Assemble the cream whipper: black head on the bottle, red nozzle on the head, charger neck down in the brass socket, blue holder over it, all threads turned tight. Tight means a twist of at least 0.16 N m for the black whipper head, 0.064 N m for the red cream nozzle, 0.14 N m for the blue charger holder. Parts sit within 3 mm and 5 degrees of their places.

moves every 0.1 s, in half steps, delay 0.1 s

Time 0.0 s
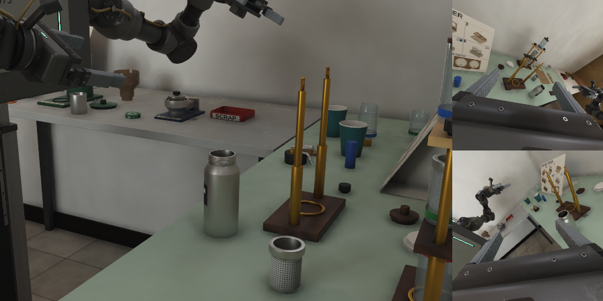C516 R451528474559523577566541437110e363552406 L524512596543524413423460451110e463541684

hold
R506506504498502498500 L505510492502500498500
R518518507496504496490 L513528479502502496482
R533534512492508495500 L524556468503502492500
R547548517489512493500 L536582464505502488500
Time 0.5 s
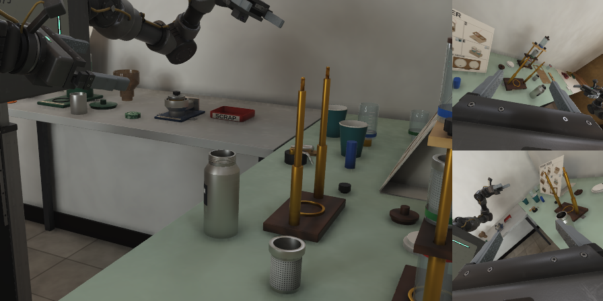C516 R455533476563524574565536433100e366554408 L527520591543524413420465451092e463543683

R555556520485514491500 L542600471507504487500
R557558520486516493500 L545608489509506487500
R555558520486516493500 L543612507515512489500
R555560520484514493500 L538614522524518492500
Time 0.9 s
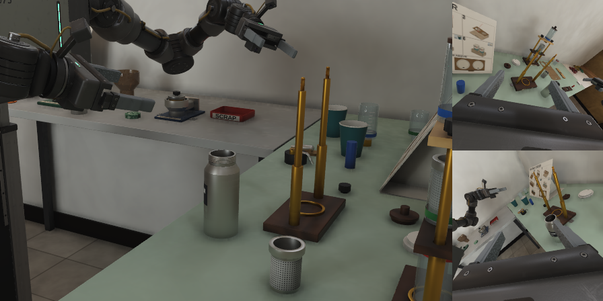C516 R467545480572528564559525423100e373562414 L536543590539529412414476454092e462551680

R555560518484514493500 L534614534532524496500
R553560517484516493500 L533610544534528496500
R547560517486514493500 L529604552536530496500
R543558515486514495500 L526596556534528496500
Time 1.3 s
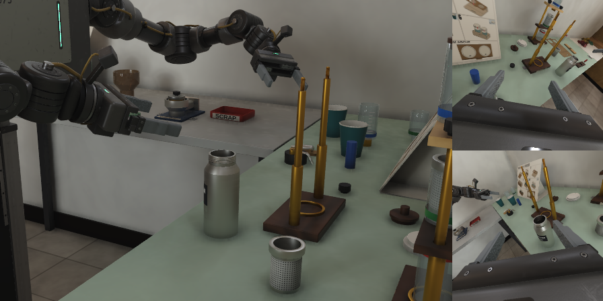C516 R477556483578530555553514416100e379571422 L542563598524546414407486466092e468539682

R541556513486512497500 L522590559532526494500e549454483
R539554511486512497500 L520592557532528494500e552490463
R535554512488512497500 L517594549532528494500
R529550510490510497500 L514588533528526494500e555502452
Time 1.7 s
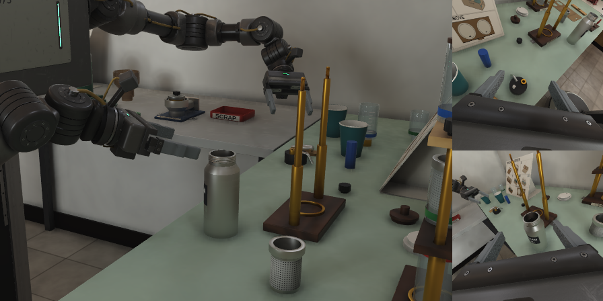C516 R486569486583534544545504411100e382579431 L547585611509565424401497486092e478534676

R522544507490508499500 L509576517524522496500e547498455
R514530503 L504552504516514497500e530498470
R508518501 L502532494e515500485
R504508502 L500516494504502500500e504502494
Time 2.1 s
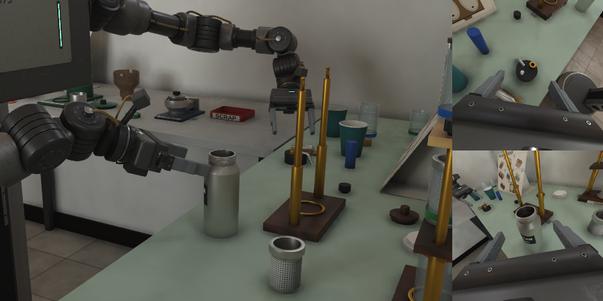C516 R489575487585535540543500410100e381584437 L548594611504571430400500494092e485534669

Le502500498
R500500500 L500502498
hold
L500500500
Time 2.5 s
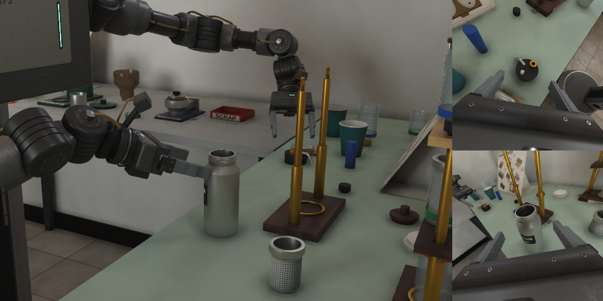C516 R489575487585535540543500410100e382584437 L548595611503572430400500495092e485534669

hold
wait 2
R506516502 L499506492
R514534505 L501516486
R523554511500502498500 L503524478
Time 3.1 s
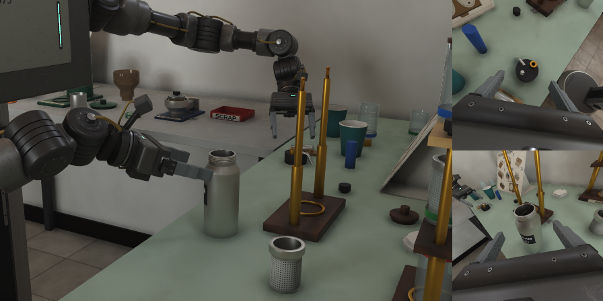C516 R491580488585534540543500410100e381586439 L548597609503572430400500495092e486535668

R529564514 L502528474
R531566516 L502530474500500498500
R531558514e507522542 L502526474
R527550512e508516536 L503522478
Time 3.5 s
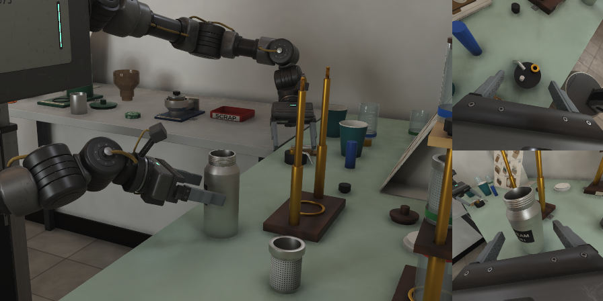C516 R497591491585534540542500409100e381591448 L549602604504572430400500495092e487539665

R527542512e512510529 L501520480
R525532510e515506521 L501518484
R523524511e515504517 L499514488
R516514507e515502513 L499508490
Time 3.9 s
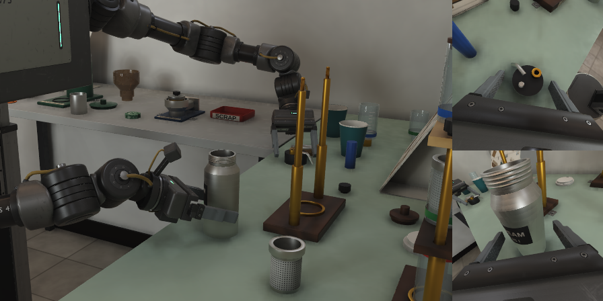C516 R503599494585534540542500409100e384593453 L549607601504572430400500495092e488541663

R512506505 L499504492
hold
hold
L500500500
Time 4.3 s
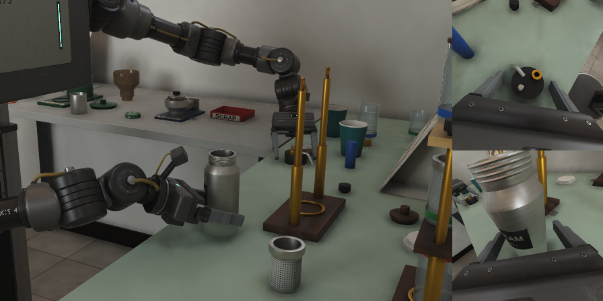C516 R504600494585534539542500409100e385593454 L549607600504572430400500495092e488542663

R500500500500500500460 L500500500500500500460
R500500500500500500460 L500500500500500500460
R500500500500500500460 L500500500500500500460
R500500500500500500460 L500500500500500500460
R500500500500500500460 L500500500500500500460
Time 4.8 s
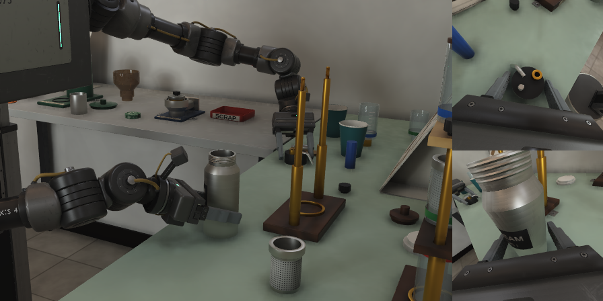C516 R504600494585534539542500409065e385593454 L549607600504572430400500495059e488542662

R500500500500500500460 L500498500500500500490
R500500500500500500490 L500498500500500500490
R500500500500500500490 L500498500500500500490
R500500500500500500490
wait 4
L498486498
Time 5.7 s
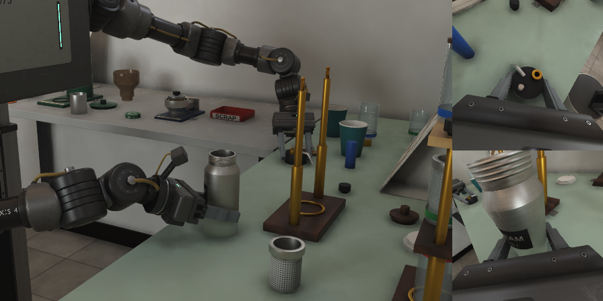C516 R504600494585534539542500409065e385593454 L549607600504572430400500495059e488542662

L495468492
L484448469
L472436442
L460436416
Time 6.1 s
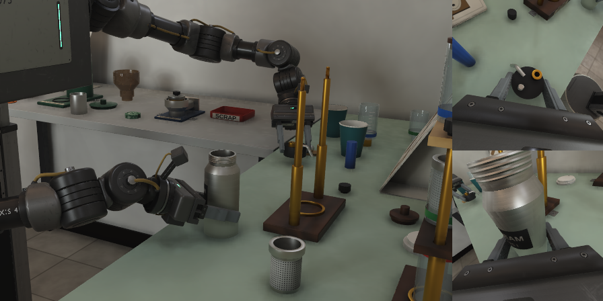C516 R504600494585534539542500409065e385593454 L546598594504572431400500494059e487539665

L454446403
L449454393
L449456393498498500500
L451458395498492500500
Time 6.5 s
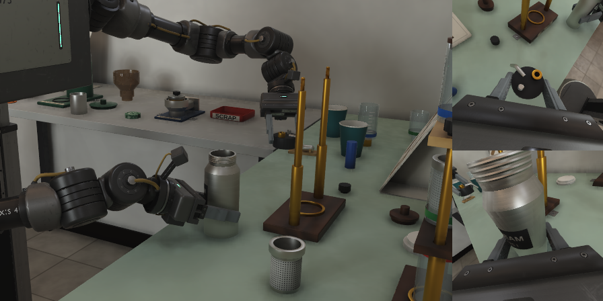C516 R504600494585534539542500409065e385593454 L535586570505572431400500493059e488541662

L451458393500486500500
L451458393500482500500
L451458395500480500500
L451456393498478502500
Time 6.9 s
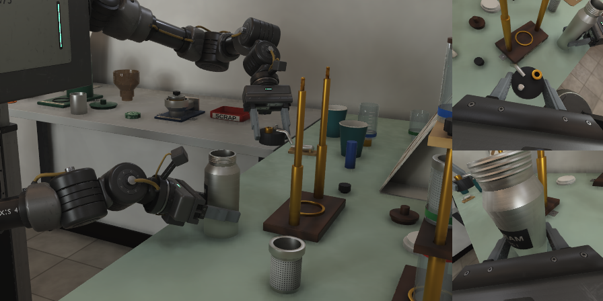C516 R504600494585534539542500409065e385593454 L525578548514572432402500480059e494546651

L451456393498478502500e548488411
L453454395500478500500e558450408
L451452397500478500500e561420398
L451452401500478500500e557404386
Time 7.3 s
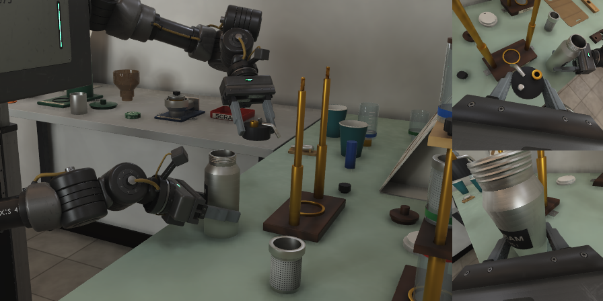C516 R504600494585534539542500409065e385593454 L516570528524572434406500466059e506537631

L454456403500478500500e546392373
L462468414500482500500e528400382
L469480430500486502500e514422401
L479490453e504446436
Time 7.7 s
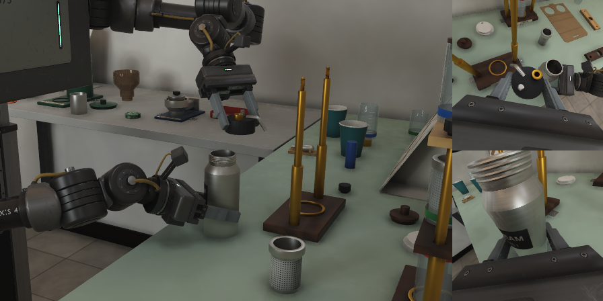C516 R504600494585534539542500409065e385593454 L507563509532572438412500453059e512518607

L488496473e501468462
Re500498500 L495498488e499486482
L496500496500498500500
hold
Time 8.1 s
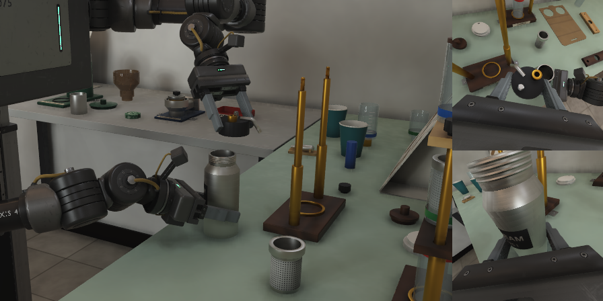C516 R504600494585534539542500409065e385593454 L507562506533572439412500453059e513513602

hold
hold
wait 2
L495498484
L490500467
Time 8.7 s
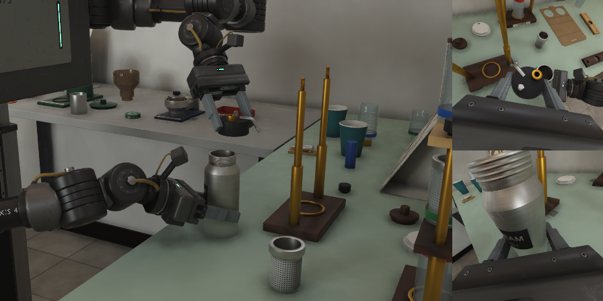C516 R504600494585534539542500409065e385593454 L506562506533572439412500452059e513513601

L482500447
L480502439
L482506445
L487510457
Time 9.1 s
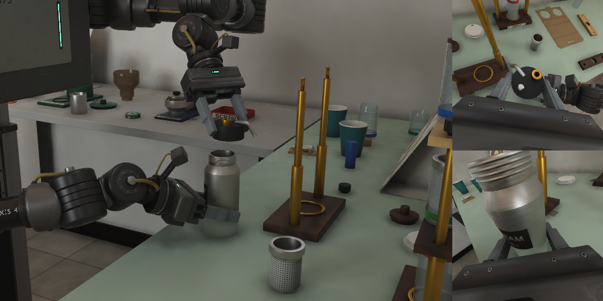C516 R504600494585534540542500409065e385593454 L502563494533572439412500452059e511514588

L490516475
L495520488
L500522498
L500518500
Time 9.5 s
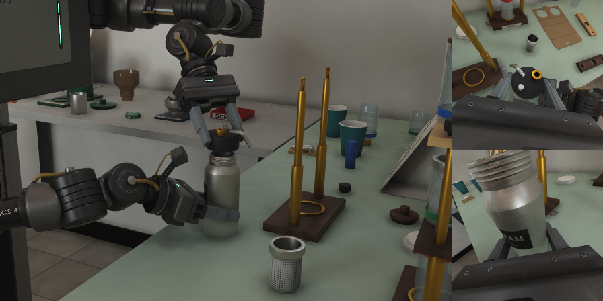C516 R504600494585534540542500409065e385593454 L501567490533572439412500452059e510517585

L498514502
L498508502
L500504500
hold
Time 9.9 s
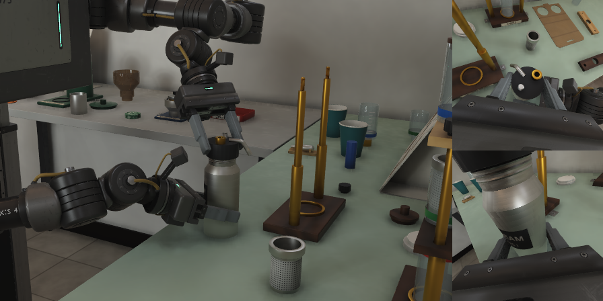C516 R504600494585534539542500409065e385593454 L501569490533572439412500452059e510519585

hold
hold
L500500500500500500510
hold
hold
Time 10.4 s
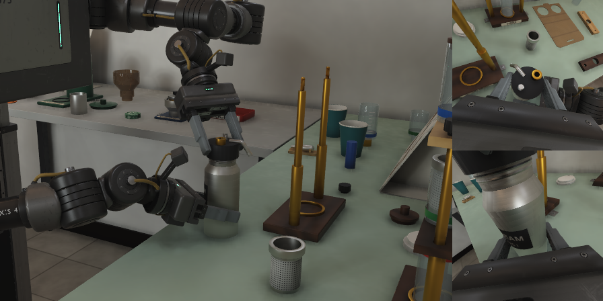C516 R504600494585534539542500409065e385593454 L501569490533572439412500452068e510519585

hold
L500500500504500502500
L498500502513500507500e497466482
L498500502525502514500e496436466
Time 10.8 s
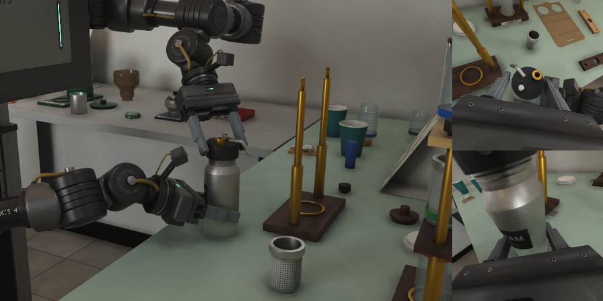C516 R504600494585534539542500409065e385593454 L501570490531575442412500452069e510516584

L498500502537502520500e484412447
L498500502546500523500e474404434
L498498504548500525500e463410424
L496498506548500527500e452418417
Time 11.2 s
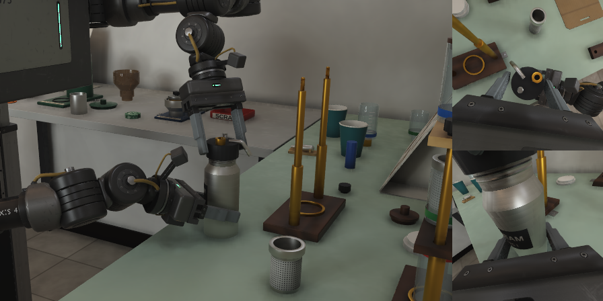C516 R504600494585534539542500409065e385593454 L501570491518593467412500453069e505498571

L496500506548500525500e442432410
L498498504541500521500e438446412
L498498502531500516500
L498498502519498511500e463480452
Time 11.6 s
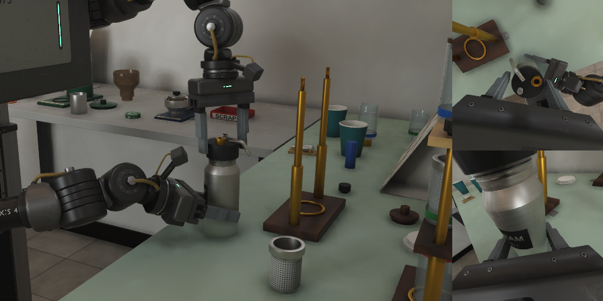C516 R504600494585534540542500409065e385593454 L501569492503600495412500453069e494487555

L498500502510500505500
L500500502504500502500
hold
hold
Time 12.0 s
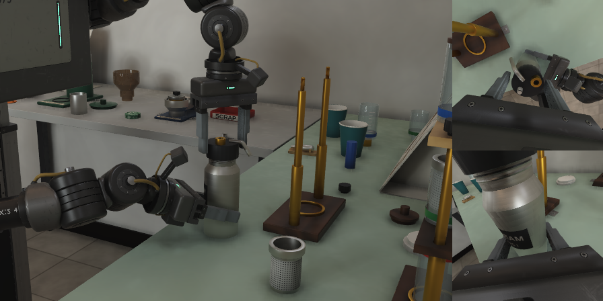C516 R504600494585534539542500409065e385593454 L500570492500600500412500453069e491486551

hold
L500500500500500500460
L500500500500500500460
L500500500500500500460
hold
L500500500500500500490
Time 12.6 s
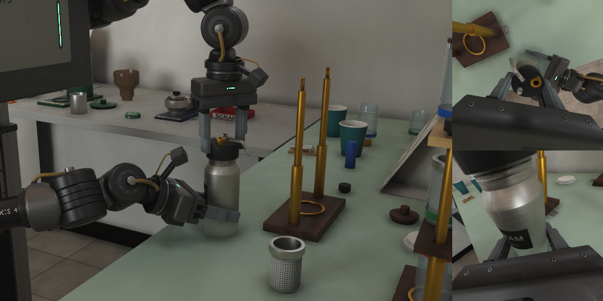C516 R504600494585534539542500409065e385593454 L500570492500600500412500453059e491486551

L500500500500500500490
L500500500500506500490e494486500
L500500500500542500500e490478499
L500502500500580500500
L500502500500600500500
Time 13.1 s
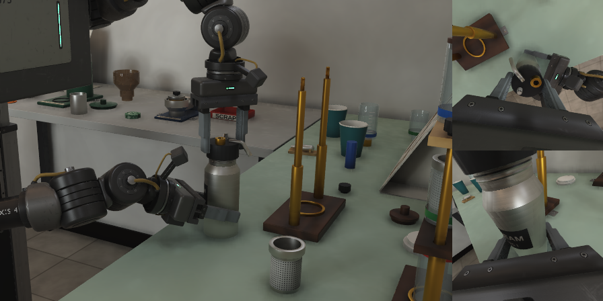C516 R504600494586534539542500409065e385593454 L500570492500600500404500471059e489482551

L500502500500604500500
L500502502500602500500
L500502500500604498500
L502502500500604498500
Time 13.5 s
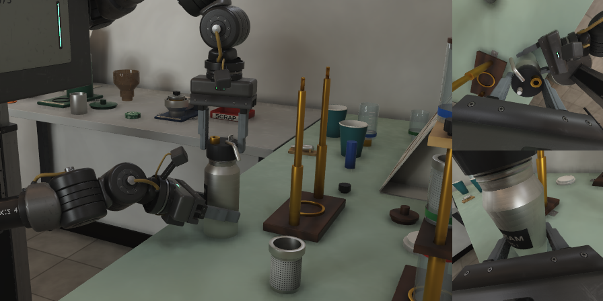C516 R504600494586534539542500409065e385593454 L500570492500600500414500551059e487478550

L502502500500604500500
L502502500500604500500e494492498
L502502500500596498510
L502502500500564498509
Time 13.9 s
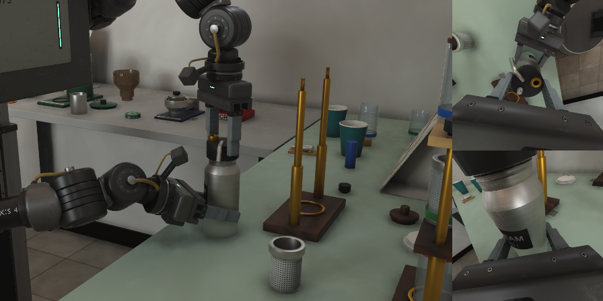C516 R504600494585534539542500409065e385593454 L500570492499600500463500593059e485475549

hold
hold
L500492500
L500464502500490500500
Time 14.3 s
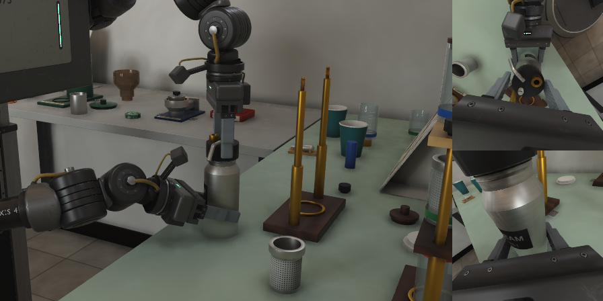C516 R504600494585534540542500409065e385593454 L500570492500600500481500598068e484474549

L500440502500474500500
L500454500500440500500
L500480500500406500500
R500500500 L500500500500388500500
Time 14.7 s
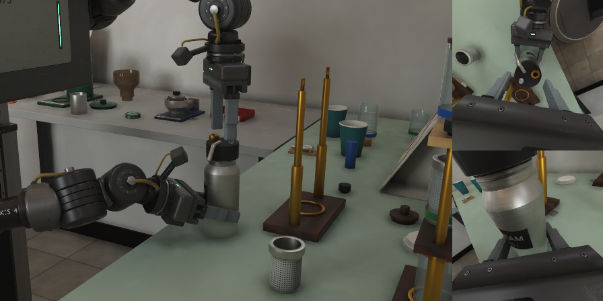C516 R504600494586534539542500409065e385593454 L500561492500600500453500588068e484471551

L500502500500384500500
L500502500500384500500
L500498500500384500500
L500500500500384500500e508516499
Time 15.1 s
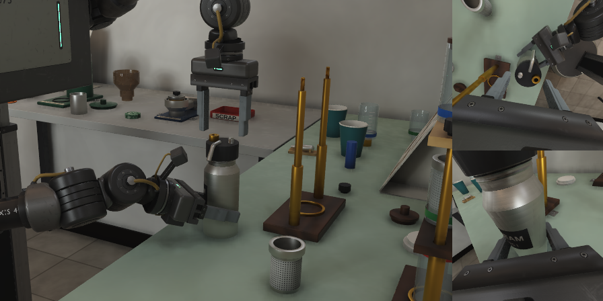C516 R504600494585534540542500409065e385593454 L500561492500600500403500524068e487477551

L500500500500384500500e502502502
L500500500500384500500e502502504
L498500500500382500500e502502502
L500500500500382500500e500500502
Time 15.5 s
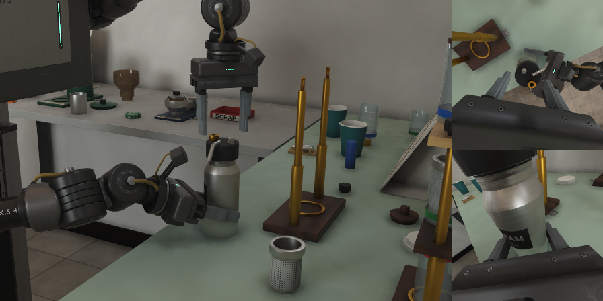C516 R504600494585534540542500409065e385593454 L500561492500600500424500435068e488478552

L500500500500384500500e498496500
L500500500500384500500e498498500
L500500500500384500500e500500500
L500500500500384500500e500500502
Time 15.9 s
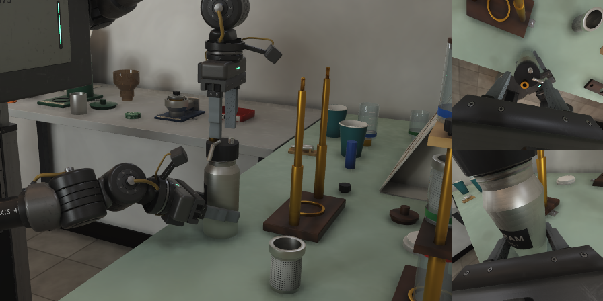C516 R504600494585534540542500409065e385593454 L500561492500600500497500400068e488477551

L500500500500384500500e500500502
L500500502500384500500e500500502
L500504500500390502500e500500500
L500526500500416502500
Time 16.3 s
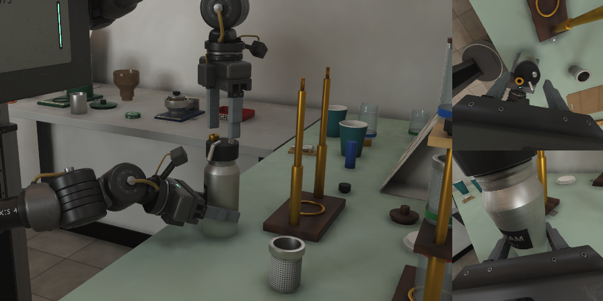C516 R504600494585534539542500409065e385593454 L500561492500600500565500424068e488477552

L500548500500446500500
L500544500500474500500
L500524500500492500460
L498508500500500500460
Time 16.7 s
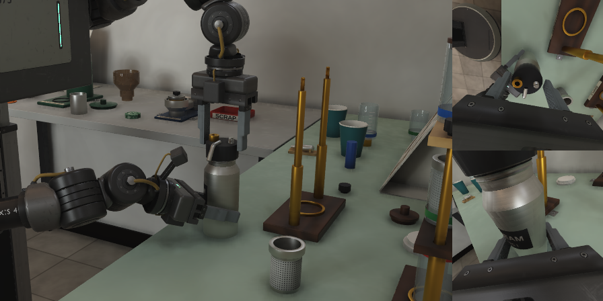C516 R504600494585534540542500409065e385593454 L500569492500600500587500451068e490483551

L498502500500502500460
L500500500500500500490
L500500500500508500490
L500502500500544500490
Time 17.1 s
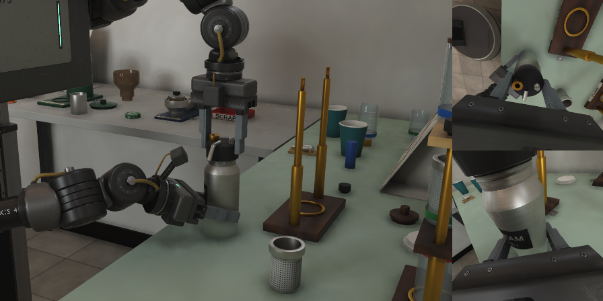C516 R504600494585534539542500409065e385593454 L500570492500600500587500450059e490483551

L500502500500584500500e488476499
L500502500500608498500
L500502500500610498500
L502502500500610500500
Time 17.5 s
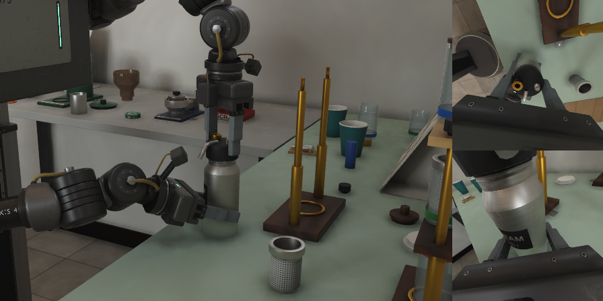C516 R504600494586534539542500409065e385593454 L500570492500600500543500410059e487478550

L502502500500610500500
L500502500498610500500e494490498
L500502500498610498500e500498500
L500502500500610500500e502502502
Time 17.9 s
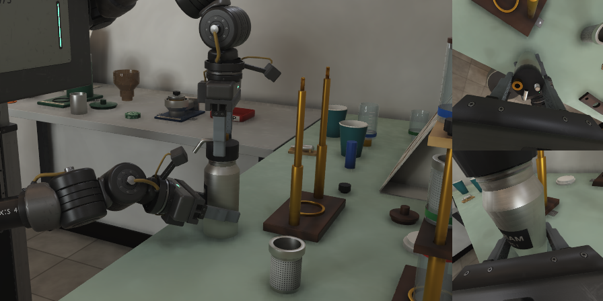C516 R504600494586534539542500409065e385593454 L500570492500600500456500410059e485476550

L502502500500612500500
L500502500498612500500e500498500
L500502500498610500500e504504502
L500502500500610500500e504506502
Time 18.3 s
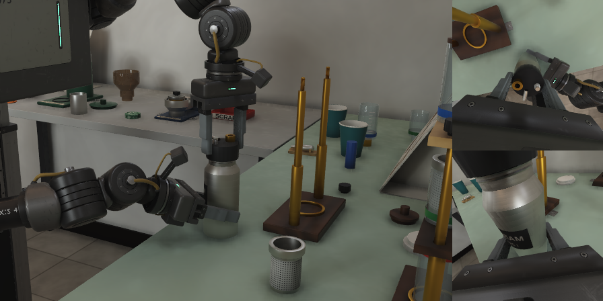C516 R504600494586534539542500409065e385593454 L500570492500600500408500460059e485475550

L500502500500610500500e502502502
L500502500500612500500e502502502
L502502500500610500500e502502502
L502502500500610500500e502502502
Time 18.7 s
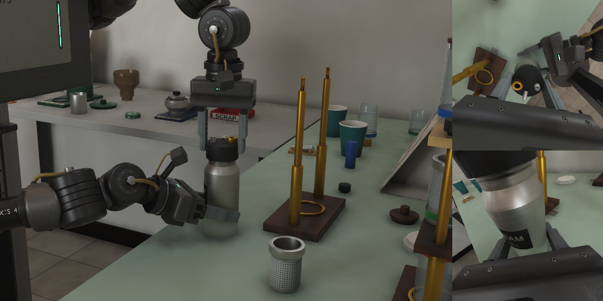C516 R504600494586534539542500409065e385593454 L500570492500600500407500538059e485476550

L502502500500610500500e500500502
L500502500500610500500e500500500
L500502500500604500510
L502502500500566500509
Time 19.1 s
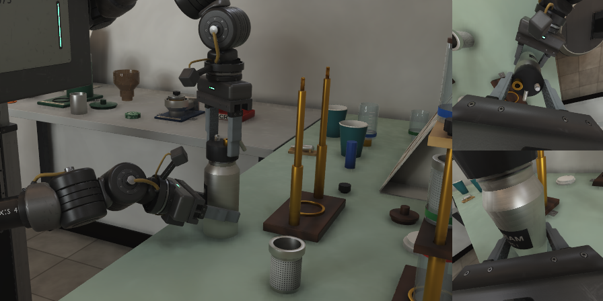C516 R504600494586534539542500409065e385593454 L500570492500600500462500592059e485475549

L502502500500526500500
hold
L500498500
hold
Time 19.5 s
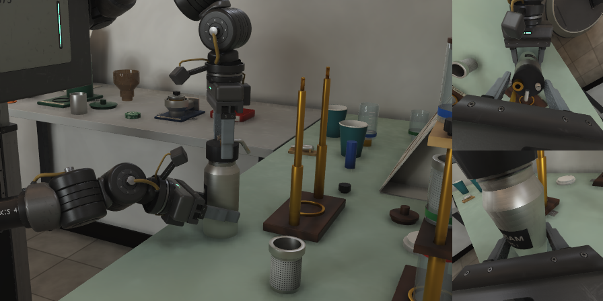C516 R504600494585534539542500409065e385593454 L500570492500600500481500598068e484474549

hold
hold
L500466502500490500500
L498440502500474500500
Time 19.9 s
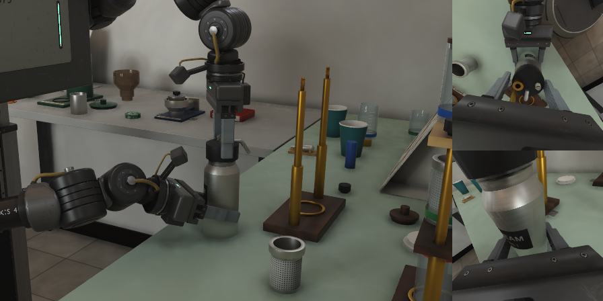C516 R504600494585534540542500409065e385593454 L500568492500600500479500598068e484473550

L498450500500440500500
L498482500500408500500
L500500500500392500500
L502500500500388500500
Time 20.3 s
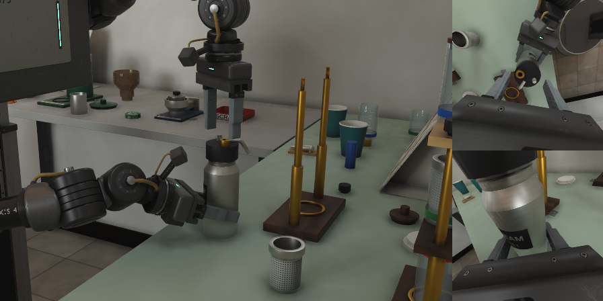C516 R504600494585534540542500409065e385593454 L500562492500600500429500570068e485473551

L500500500500388500500
L500500500500388500500
L500500500500386500500e508516501
L500500502500388500500e502502502
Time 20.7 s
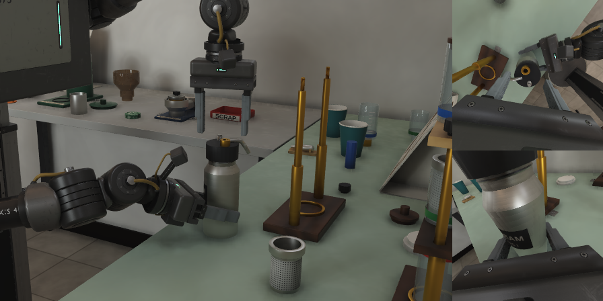C516 R504600494585534539542500409065e385593454 L500562492500600500401500485068e488478551

L500500502500388500500e502502502
L500500500500388500500e500500502
L500500500500386500500e500500502
L500500500500388500500e500500500
